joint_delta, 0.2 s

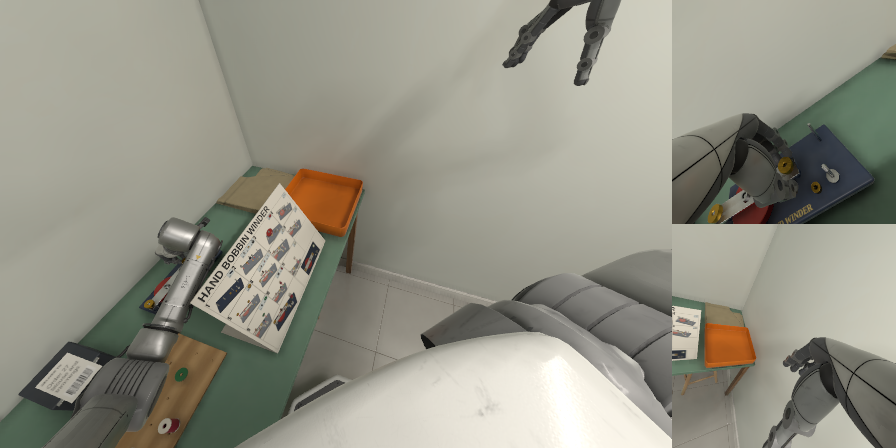R joints -28 91 75 113 101 -98 20, 383 -583 616, 0 0 -100, 100 0 0, 104, tips 9 -10 133, 25 112 135, 7 113 135, -11 113 131. L joints 34 13 -28 72 -9 -87 78, 723 241 66, 0 0 -100, -68 -73 0, 32, tips 15 -28 134, 26 -77 136, 6 -76 136, -10 -44 71. Torso joints 840. Base. Camera 124 -36 736, 59 -29 -76, -45 -90 0

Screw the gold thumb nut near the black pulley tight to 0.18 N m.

L519496500467508518500495t500500500i499506499m501504499r500500499 B500500500
